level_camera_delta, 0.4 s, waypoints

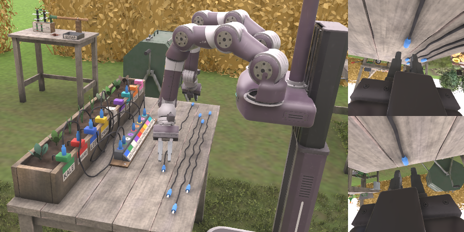R 139 665 1828, 16 75 64, -97 0 24, 23. L -1 665 1157, 0 74 -67, 100 -1 -1, 23. Base. Camera 716, 2 39 92, 100 -5 0

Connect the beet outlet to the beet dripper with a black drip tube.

R499532502500496500500 L498532508500503500500 B500500500
